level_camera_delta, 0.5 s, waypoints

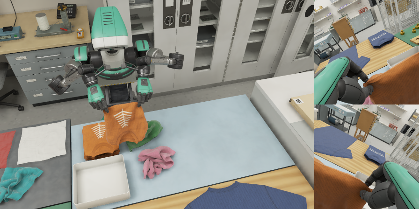R -259 936 888, 30 94 -15, 24 -22 -95, 0, tips 17 40 123, 16 58 124, 7 45 63, -11 42 56, -22 41 51. L -100 938 926, -19 95 -27, -24 22 95, 0, tips 16 -40 123, 16 -56 124, 6 -45 63, -10 -43 56, -22 -42 51. Base. Camera 2077, 0 71 70, 100 1 0

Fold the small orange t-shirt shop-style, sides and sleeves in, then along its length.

R501501500t503533482i507467481m500500500r500500500l501499501 L501500500500500500500t503467482i506532482m500500500r500501500l501500500 B486395500
